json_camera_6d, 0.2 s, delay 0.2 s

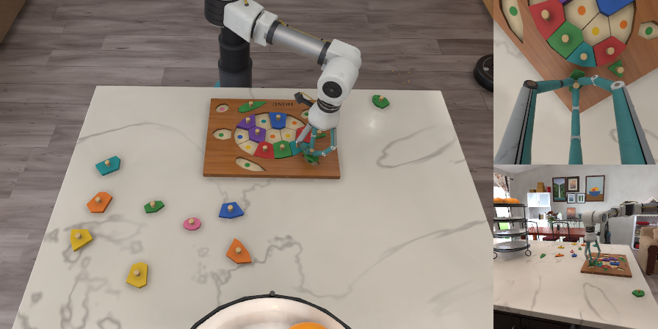R 188 -41 1225, -8 54 84, 91 -30 28, 8, tips 0 -9 198, 9 5 199, -10 5 198. Base. Camera 1013, 0 -60 -80
{"arm": {"position": [0.188, -0.041, 1.225], "rotation": [-0.399, -0.789, 0.467, 0.913, -0.298, 0.277], "gripper": 0.008, "thumb": [0.000, -0.009, 0.198], "index": [0.009, 0.005, 0.199], "middle": [-0.010, 0.005, 0.198]}, "base": [0.000, 0.000, 0.000]}

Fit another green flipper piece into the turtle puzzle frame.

{"arm": {"position": [0.191, -0.036, 1.227], "rotation": [-0.415, -0.781, 0.468, 0.906, -0.308, 0.289], "gripper": 0.011, "thumb": [0.000, 0.007, 0.192], "index": [-0.014, -0.008, 0.188], "middle": [0.012, -0.006, 0.188]}, "base": [0.000, 0.000, 0.000]}
